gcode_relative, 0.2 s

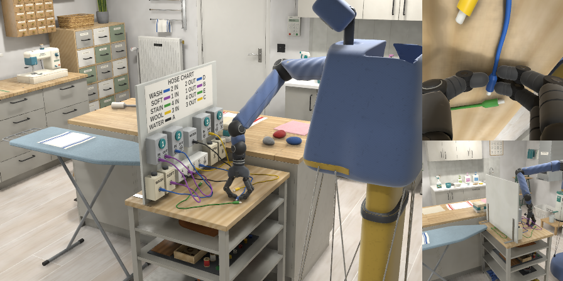R 615 -157 3, -6 13 -99, -96 -27 2, 10, tips 0 -18 159, 15 16 159, -15 14 160. Base. Camera -516 1993 1134, 49 -81 -32, -86 -51 -2

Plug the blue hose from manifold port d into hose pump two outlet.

G91 G1 X0.0 Y0.0 Z0.0 A0.0 B0.0 C0.0 S10.3
M100 (thumb) 0.0 -3.2 0.1
M100 (index) 0.0 -2.3 -0.2
M100 (middle) 0.0 4.4 0.2
